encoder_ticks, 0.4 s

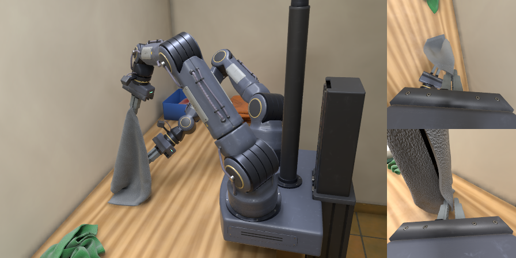R joints 43 58 35 115 -28 -18 -57, 535 -133 114, 65 54 -54, 69 -72 11, 12. L joints -38 47 6 68 -36 67 125, 540 -92 349, 34 0 -94, 90 -30 33, 3. Torso joints 575. Base. Camera -46 979 809, 29 -86 -41, -96 -29 -5
2541,2708,2447,3357,1735,1840,1396,12,1620,2585,2119,2817,1641,2813,3474,3,575,0,0,2048

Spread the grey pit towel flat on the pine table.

2542,2710,2448,3354,1732,1843,1396,0,1619,2585,2118,2817,1641,2813,3475,0,575,0,0,2048
